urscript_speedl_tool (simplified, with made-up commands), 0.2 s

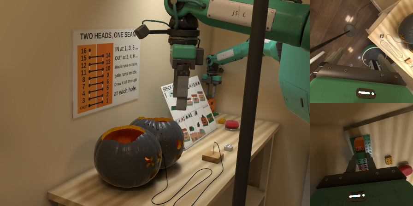R 357 462 2172, 0 100 -1, 83 0 -56, 30. L 63 181 803, 0 100 0, -1 0 100, 110. Base. Camera 1345, 1 24 97, 100 -5 0

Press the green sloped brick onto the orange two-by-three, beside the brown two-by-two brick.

right: speedl(in_tool([0.002, -0.002, 0.032, 0.00, 0.00, 0.00]), a=5)
right: rq_move(255)
left: speedl(in_tool([-0.001, -0.004, 0.001, 0.00, 0.00, 0.00]), a=5)
left: rq_move(0)
set_base([0.000, 0.000, 0.00])
